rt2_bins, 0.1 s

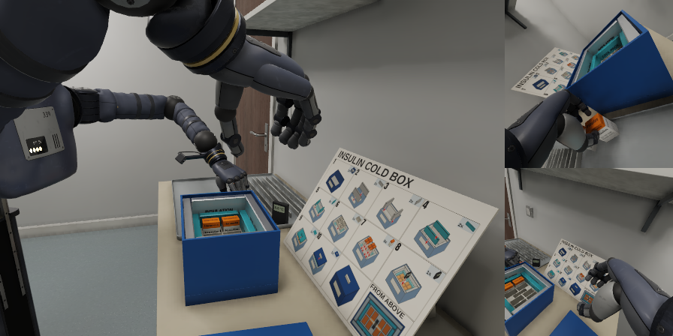R 685 -309 370, -5 47 -88, 78 57 26, 44, tips 15 17 124, 21 76 125, 4 76 125, -13 76 121, -27 79 109. L 565 160 81, 26 -8 -96, -67 71 -24, 19, tips 15 -23 124, 15 -71 125, 6 -43 74, -10 -40 66, -22 -39 60. Base. Camera 723 -671 435, -12 95 -27, 99 13 2

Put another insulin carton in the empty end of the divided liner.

0 128 128 128 128 128 128 140 128 128 128 128 128 128 128 128 128 128 128 128 128 128 128 128 128 127 128 128 128 213 127 133 129 127 124 129 128 128 130 128 128 130 128 128 130 128 128 128
